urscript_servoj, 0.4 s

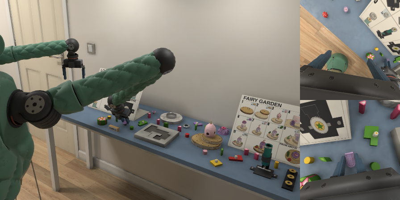R joints -42 118 12 125 47 -49 100, 671 -491 30, 50 -21 -84, -39 -92 0, 27. L joints 97 13 -83 89 96 -98 77, 763 -146 272, 0 0 -100, 0 -100 0, 110. Torso joints 578. Base. Camera -906 -749 795, 93 6 -36, 7 -100 2
servoj([-0.7250, 2.0665, 0.2179, 2.1870, 0.8155, -0.8618, 1.7507]) # right
rq_move(192) # right
servoj([1.6843, 0.2295, -1.4539, 1.5524, 1.6727, -1.7111, 1.3367]) # left
rq_move(0) # left
set_torso([0.578])
set_base([0.000, 0.000, 0.0000])

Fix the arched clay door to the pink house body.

servoj([-0.6465, 2.0858, 0.1759, 2.1994, 0.8655, -0.8543, 1.6953]) # right
rq_move(198) # right
servoj([1.6839, 0.2303, -1.4540, 1.5538, 1.6723, -1.7106, 1.3372]) # left
set_base([0.000, 0.000, -0.0001])
